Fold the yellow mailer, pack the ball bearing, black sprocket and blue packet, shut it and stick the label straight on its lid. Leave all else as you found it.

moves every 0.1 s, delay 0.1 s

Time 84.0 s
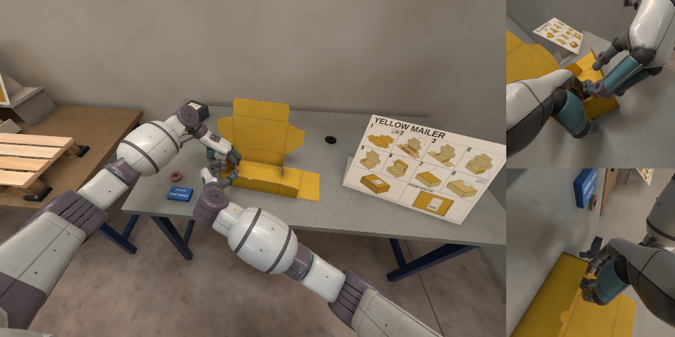C550 R476651377555533577417508555040t521528653i530587654m506588654e565650269 L467665393507600499401507513051t521476653i530406654m506401654e391612303 E503549

Ri509504501 Lt500503500
Lm500502500
Lm500502500
R501517499t500498500i509506501m500501500 Lm500503500
R501507496i509507501m500502500 Lm500503500
R500494492t500498500i509508501m500502500e500497506 L500499502
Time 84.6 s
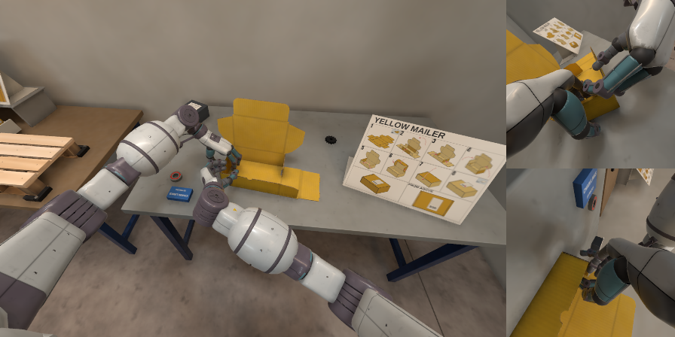C550 R476651377555533577417508555041t521527653i530588655m506589654e565650269 L467664393507600500401507513056t521480653i530404655m506401654e391612303 E503549

R500483486494500499500e499497505 L500492501
R503476483494502504500i506504501 L499483501
R511477487494504510500i498499500 L499475499
R517488492493505514500i493496499 L501471498
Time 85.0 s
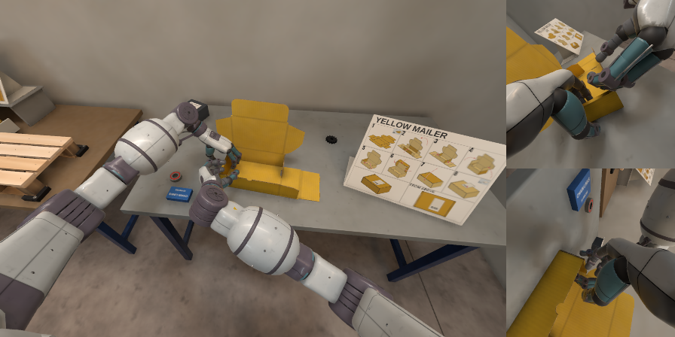C550 R477644371555538574418510556047t521526653i539596656m506590654e565649267 L468661393507600500401507513055t521480653i530404655m506403654e390610302 E503549

R521497497493506516500i493495499 L507472499499499501500
R521499499493506517500i495497499 L513475501499498503500
R521500499493506517500i497499500e510504488 L521481501500496506500
R521500499494506517500e518500494 L528487500500495507500
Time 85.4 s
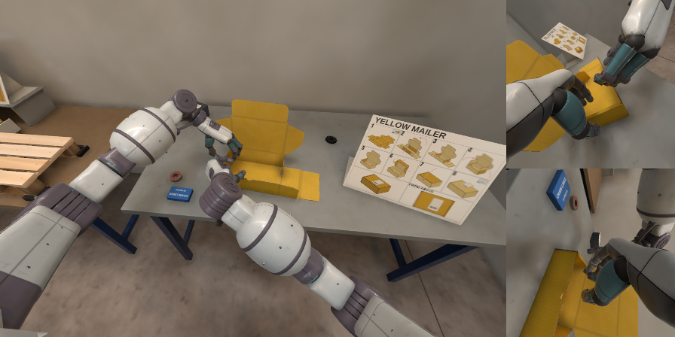C550 R484641369550556566421497561045t521526653i532591655m506590654e567651263 L470649393505600500401505512055t521480653i530404655m506403654e389607305 E503549

R522500498494506516500i499500500e524496499 L532496498500495506500
R522499499494506517500e522497495 L532503497500497504500
R522500499493506517500 L527516495
R521501499493506517500 L520524495
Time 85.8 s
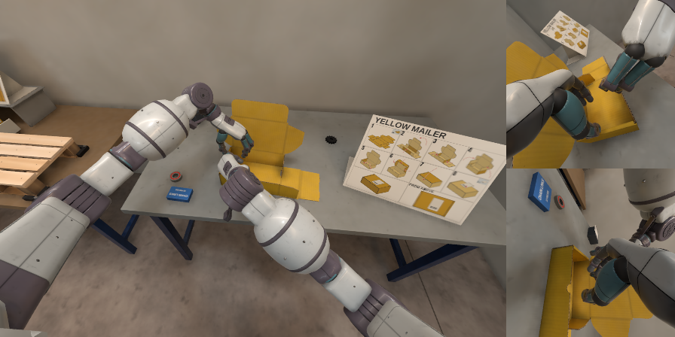C550 R492641369539572557429485568045t521525653i530591655m506590654e575651261 L481645393497600500400497506055t521480653i530404655m506403654e394606309 E503549

R521501498494506517500 L510531497
R522500498494506517500 L503533499
R523501496495507517500 L500534500
R525502495495508516500 L501533499
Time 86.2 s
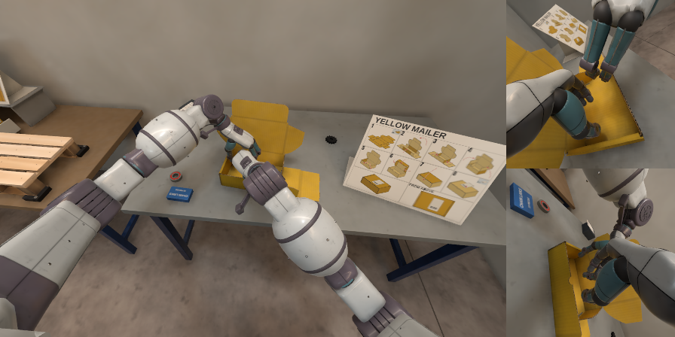C550 R500642367524585547440475576045t521525653i530591655m506590654e579652254 L487656392497600500400497506055t521480653i530404655m506403654e399610308 E503549

R525505490496510514500 L501528499
R526506486497512513500 L500522499
R526508481499515511500 L499519500
R526510477500517509500 L499520499e500504497
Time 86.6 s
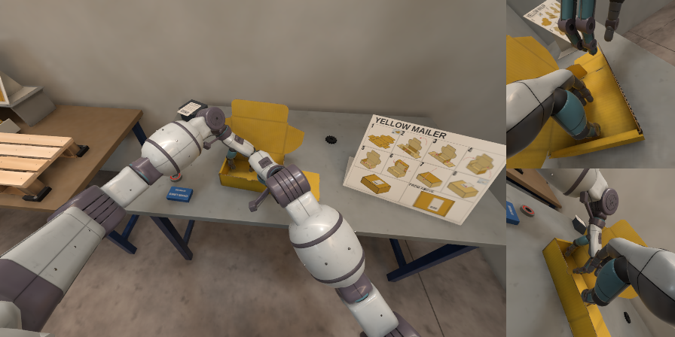C550 R510643364511591540457468584045t521525653i530591655m506590654e581655243 L487667392497600500400497506055t521480653i530404655m506403654e401614306 E503549

R525511475501518507500 L500519499
R525511475501518506500 L499518500
R525511476501518506500e484506453 L499519499
R525512477500518506500e495503460 L498518500500499502500i500498501
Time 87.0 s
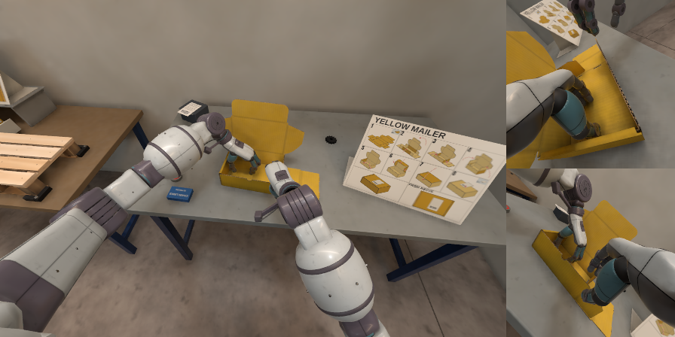C550 R522647353508592538485463592045t521525653i530591655m506590654e575660220 L487671393499600500400499506054t521480653i530406654m506405654e402615307 E503549

R525513478500519506500e503500465 Li500497501
R524514479500518506500e499500465
R522524485501515505500e491500463 Li500496502m499498502
R518535492500512504500e488499465 Lt501500501i500495502
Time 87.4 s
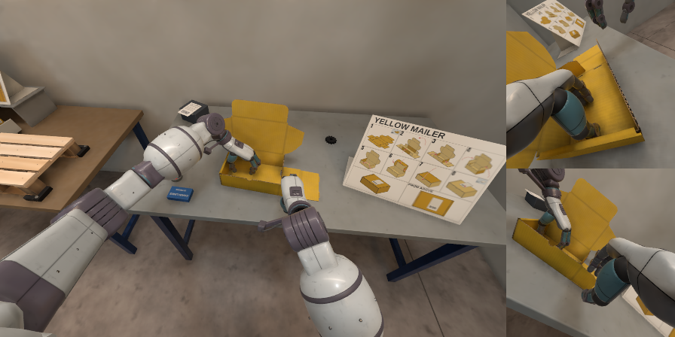C550 R531651344508593537509462592045t521525653i530591655m506590654e576660209 L487672393499600500400499505054t521480653i530406654m506405654e401615307 E503549

R511537500500507502500e492499477
R504530506500503500500e497499490 L498518500i500494502
R501518507 Li500493501m499497500
R500507505 Lm500497501
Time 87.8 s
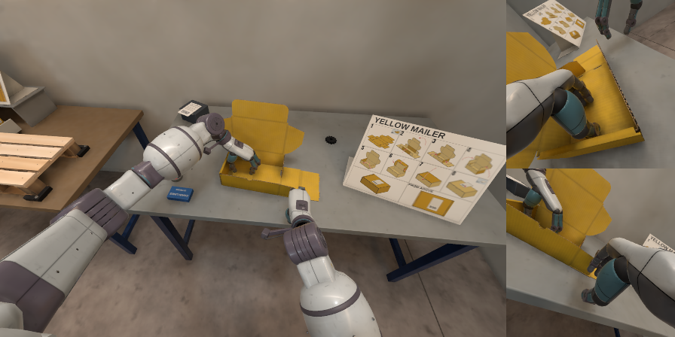C550 R536664342508593536521463590045t521525653i530591655m506590654e573659199 L488671393500600500400500505053t521480653i530406655m506405655e401615307 E503549

Lt501501500i500492501
Li500492501
Lt501502500
Li500491501
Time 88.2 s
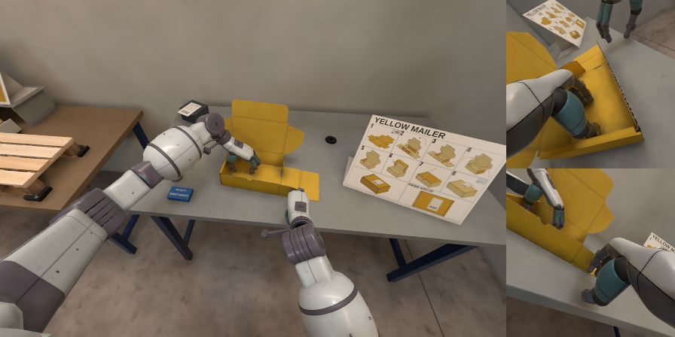C550 R536666343509593536521463590045t521525653i530591655m506591654e573659198 L487671393500600500400500505054t521479653i530406655m506404655e401615307 E503549

R500500504
R500500505 Li499490501m500497501
hold
Lt501503500
Li499489500
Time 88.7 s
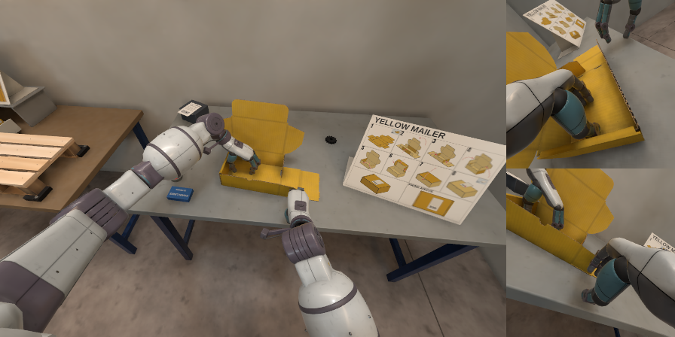C550 R536666343509593536521463590045t521525653i530591655m506591654e573659199 L487671393500600500400500505054t521480653i530406654m506403655e401615306 E503549

hold
R502501508 Li499488501
R505501524500499500500 Lm500498501
R506501538500498500500
R504501542e505502539 Lt501503501
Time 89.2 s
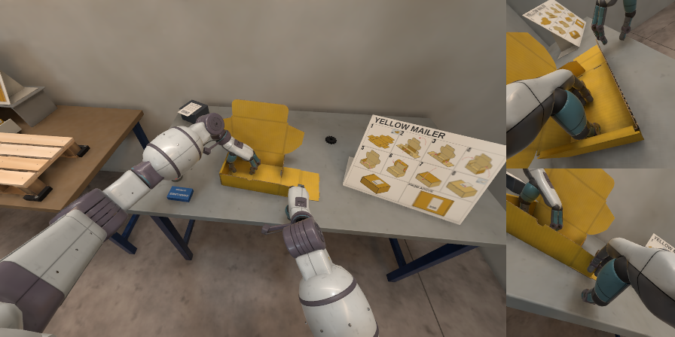C550 R537665349508593537520462590045t521525653i530591655m506590654e573659202 L487671393500600500400500505056t522480653i530405654m505403654e401615307 E503549

R499502537e503501536 Lm501499501
R492501532e506500536 Li500488501
R485501528499500501500e506499536
R480500524498500501500e500499535 Lt500503500
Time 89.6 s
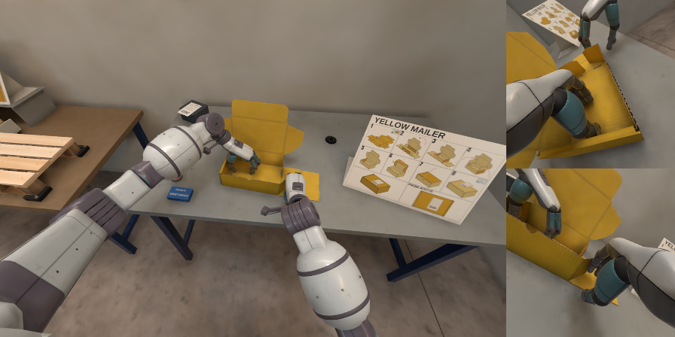C550 R535666362508593537519462591044t521525653i530590655m506590654e575660217 L487671393499600500400499505055t522480654i530405654m506403654e401615307 E503549

R476500520496499501500t500502500i500499500m500498500e498497535
R474499514494499501500t500504500i500497500m500499500e502496536 Li499487501
R477498510493500502500t501508499i500495499m500498500e504494535 Lm500499501
R481499506492500502500t501514497i500491498m500496499e497496527 Li499487501
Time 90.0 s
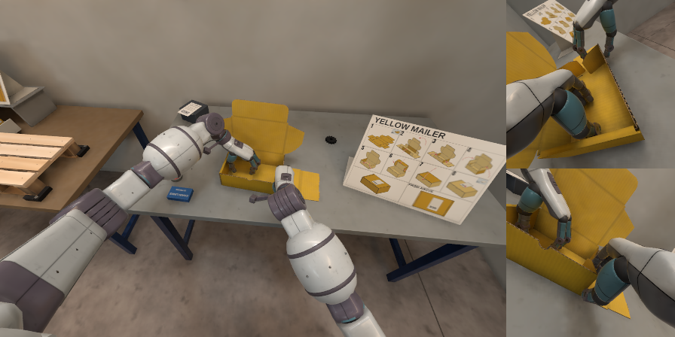C550 R525665368507595530520469593041t520527653i529587654m506589654e576658235 L487671393500600500400500505056t522480653i530405654m506403655e401615306 E503549

R485498504492500502500t502518496i500490498m500495499e491498521 Lt499503500m500500501
R487498503493499502500m500496499e494498518
R489498502494499501500t503515497i500494499m500496499e500497517 Lt499503500i499486501
R491499503495500501500t503513497i500495499m500496499e504495517
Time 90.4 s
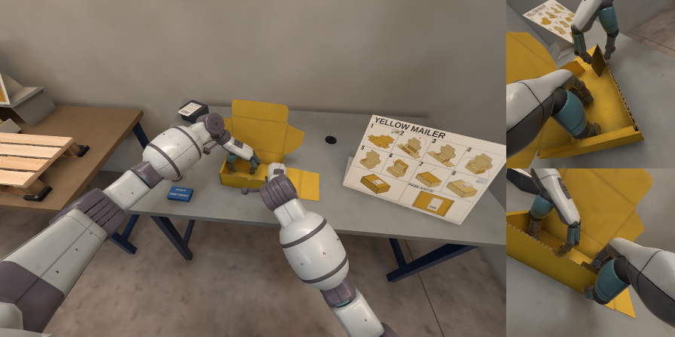C550 R520664368505597522520478595025t520536652i529578653m506584653e574658241 L487671393500600500400500505056t522480653i530405655m506403655e401615306 E503549

R493500502495500501500i500495499m500496499e503495515 Lm501500500
R494499502495500502500t503510498i500496499m500496500e500497512
R495500502495500502500t503510498i500496499e497498510 Li500485500
R496500502495500501500t502509498m500497500e499497512 Lm500501500
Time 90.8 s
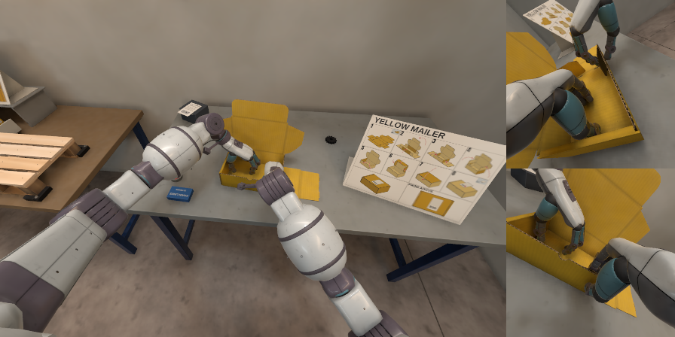C550 R517663368503599515520484597014t521542651i529574652m506579653e575656247 L487671393500600500400500505056t521481653i530405655m506403654e401615306 E503549

R497500502495500501500t502508498i500496500m500497500e504495513
R498500501495500501500i500496500e508495513 Li500485501
R498501501t501507498i500496499m500498500e508495510
Rt501507499i500494499m500498500
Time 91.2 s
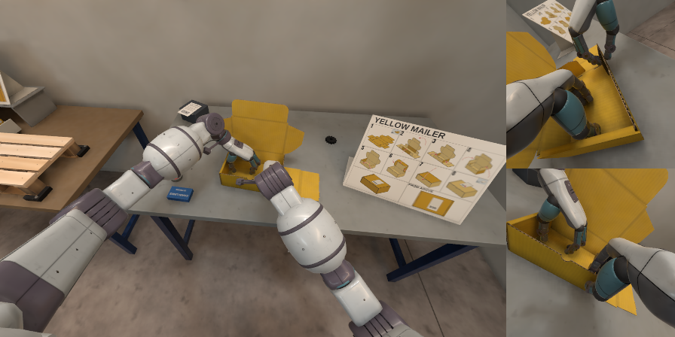C550 R516663367502600510521490597008t522546650i529573653m506576653e576655251 L487671393500600500400500505056t522481653i530404654m506403654e401615306 E503549

Ri500493498m500498500
Rt501507499i500492498m500498500 Lt499502500m499501501
Rt501508498i500491497m500497500
Li500484501m499502501
Rt501509498i500490497m500498500
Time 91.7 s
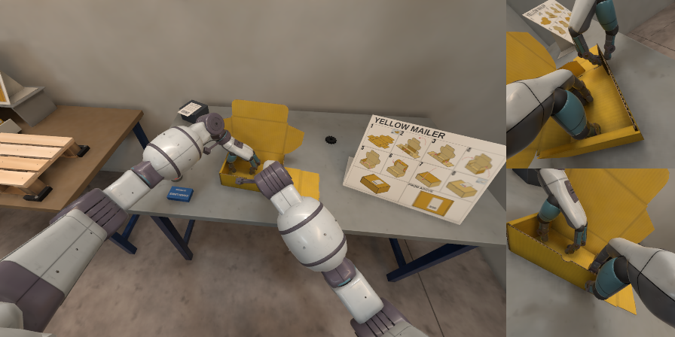C550 R515663367502600509521491597005t521547651i529573653m506573653e577654253 L487671393500600500400500505056t521481653i529405654m506403654e401615307 E503549

R499502502t501506498i500493498
R499501502t500501500i500498500m500501500
R499498502t500499500i500501500 Lt499501501i501484501
R499491502m500502500
R500481502t500499500i500500499m500502500
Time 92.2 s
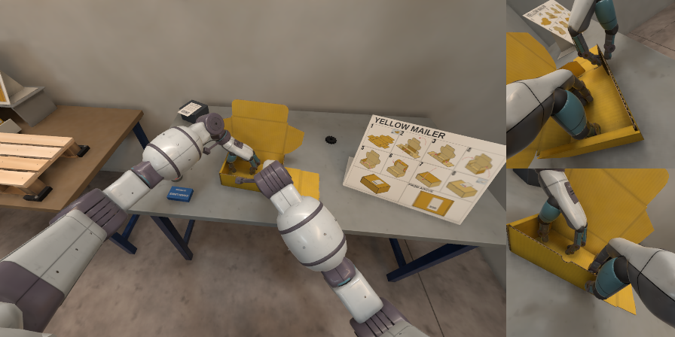C550 R515661367502600509521491597007t521546652i529575654m506573653e577654253 L487671393500600500400500505056t521480653i530404655m506404655e401615306 E503549

R501470503t500499500i500500499m500502500
R504466504500498500500t500500499i500499500m500500499 Lt499502500m500501500
R511478503503492501500i500499500m500499500e520494504
R519492502505486502500t500497501i500500501m500501501 Li500487500
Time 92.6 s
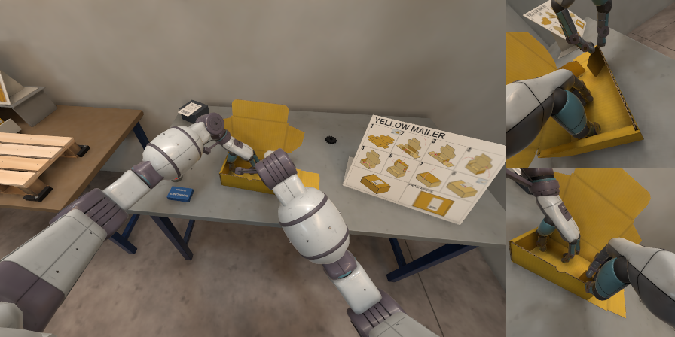C550 R516649367502599510519490598009t521546651i529575654m506574652e576652258 L487671393500600500400500505056t522480654i530402655m506404655e402615306 E503549

R524500501507483502500t500495502i500501501m500502502
R525499501508483503500t500495502i500502501m500503501 Lt499503499
R523500501508483503500t501496501 Li500488500
R523500501507483503500
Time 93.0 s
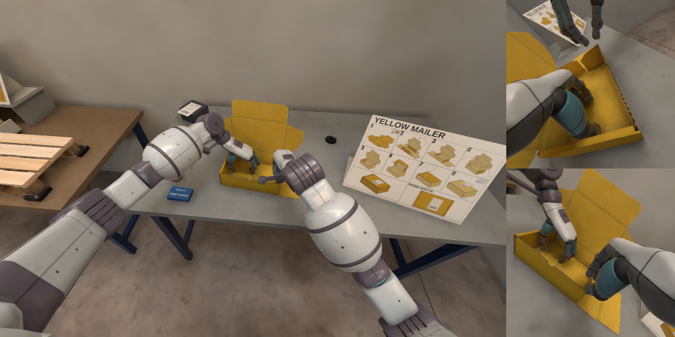C550 R524647367496598520497480598015t521541653i529576655m506576654e592650252 L487671393500600500400500505056t521481653i530403655m505405655e401615306 E503549

R523501501507483503500i501501500 Lt499501500m500499500
R524500501508483503500t500499500
R524500501508483504500 Li500488501
R524501501507483504500
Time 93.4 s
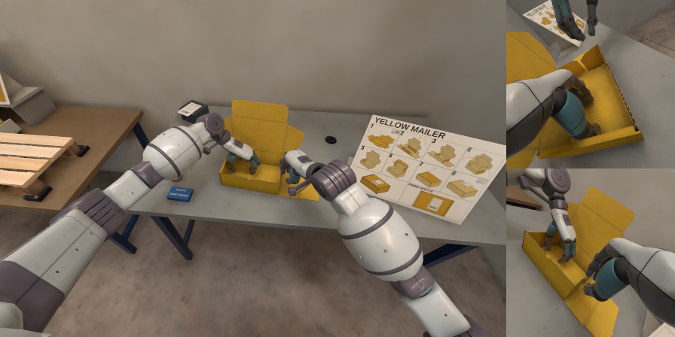C550 R533646367488595528474470592018t522539653i530577655m506577654e611643244 L487671393500600500400500505057t521481653i530403654m505405654e401615306 E503549

R524501502507483504500
R524501502507483503500 Lm501498500
R526502502508483503500e552453493 Lt499500500i500489501
R527505503507484503500
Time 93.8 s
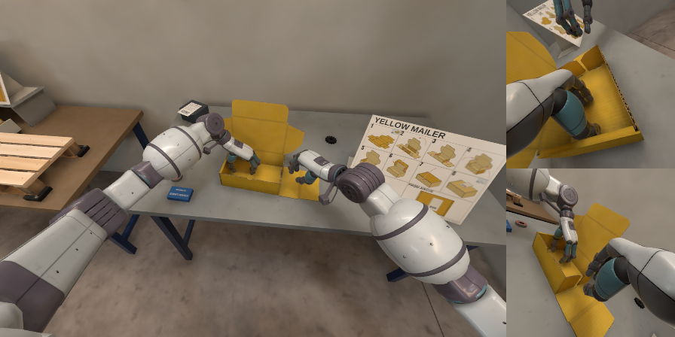C550 R542645367478592534455460580018t522539653i530577655m506577654e631630239 L487671393500600500400500505057t521481653i530403654m506404654e401615306 E503549

R530508504506486503500
R529512503505488503500
R533516504504491503500 Li500490501
R538525505502495502500 Lm499500500
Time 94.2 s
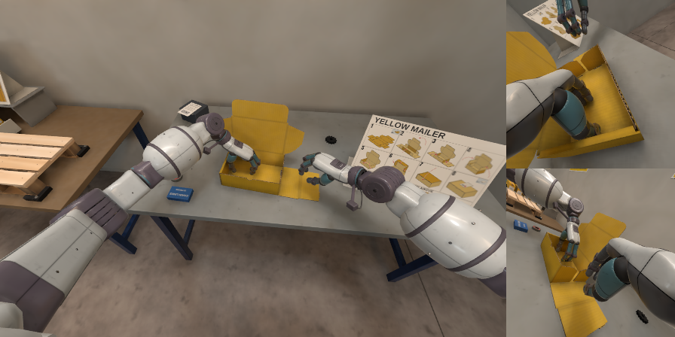C550 R552648367468588537442452566018t522539653i530577655m506577654e648610238 L487671393500600500400500505057t521481653i530403655m506403654e401615306 E503549

R541530506
R534529505500499501500
R525521504 Li500491501
R513513503 Lt499499500
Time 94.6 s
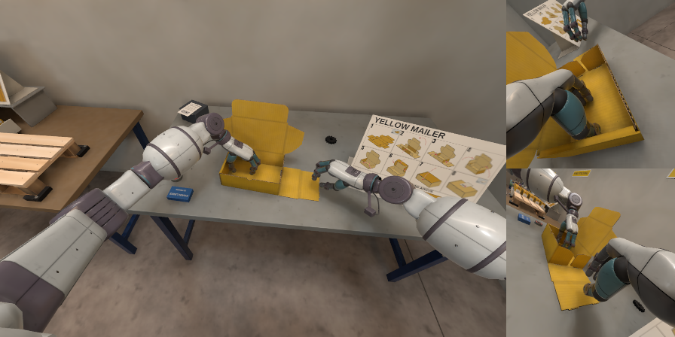C550 R567658368466586537441450563018t522539653i530577655m506577654e654602237 L487671393500600500400500505057t521481653i530403655m506403654e401615306 E503549

hold
hold
Lm500501501
hold
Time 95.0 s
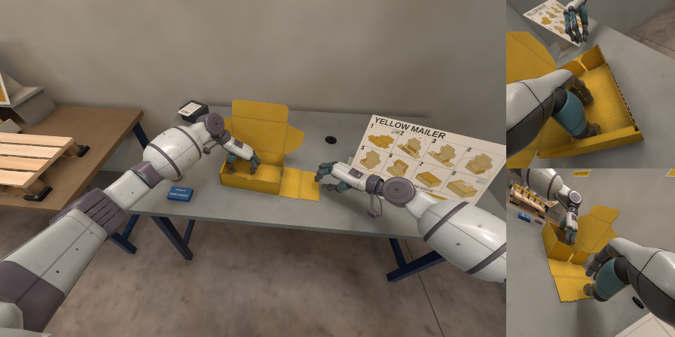C550 R569659369466586537441450563018t522539653i530577655m506577654e654604235 L487671393500600500400500505057t521481653i530403655m506403654e401615306 E503549

Li499492501
R500503502
R500504502 Lt499498500
hold
Li500492501
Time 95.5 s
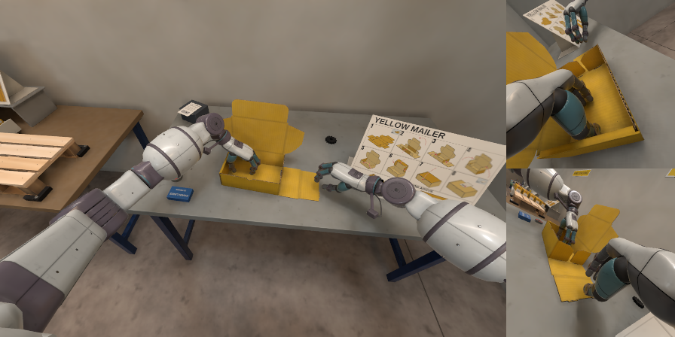C550 R569660368466586537441450563018t522539653i530577655m506577654e653604235 L487671393500600500400500505057t521481653i530403655m505404655e401615306 E503549

R500502502 Lm501500500
R500503502
R504512501 Li500493501
R508524499 Lt499498500
R507530499
R503526501
